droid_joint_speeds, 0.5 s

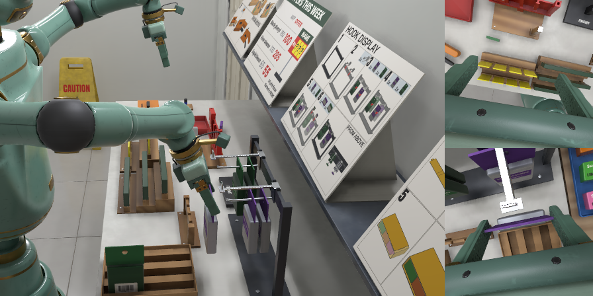R joints 120 48 -123 109 -121 69 -135, 543 -249 225, 42 0 -91, 0 -100 0, 83. L joints 121 72 -94 104 134 -117 71, 467 402 363, 26 0 -97, 0 -100 0, 110. Torso joints 360. Base. Camera 398 -1288 856, 14 89 -43, 99 -14 4

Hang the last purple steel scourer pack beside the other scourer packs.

[-0.05, -0.08, 0.03, -0.19, 0.09, -0.03, -0.11, 0.28, 0.00, 0.00, 0.00, 0.00, 0.00, 0.00, 0.00, 0.00, 0.000, 0.000, 0.000, 0.000]
